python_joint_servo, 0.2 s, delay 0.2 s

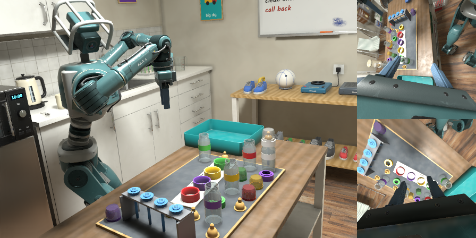R joints 41 98 -11 116 111 -115 31, 288 -431 1139, 0 0 -100, 8 100 0, 53. L joints 126 29 -110 102 -24 54 -112, 374 -41 1162, -21 -66 -72, -34 74 -58, 80. Torso joints 397. Base. Camera 50 -1553 1421, 23 93 -29, 96 -26 -8
right.servo_j([0.724, 1.712, -0.185, 2.022, 1.935, -2.000, 0.545])
right.gripper.move(0.053)
left.servo_j([2.208, 0.504, -1.912, 1.779, -0.421, 0.943, -1.950])
left.gripper.move(0.080)
torso.move(0.397)
base.move(0.000, 0.000, 0.000)

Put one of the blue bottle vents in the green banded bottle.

right.servo_j([0.996, 2.082, -0.643, 2.098, 2.018, -1.772, 0.300])
left.servo_j([1.972, 0.521, -1.898, 1.844, -0.354, 0.611, -1.933])
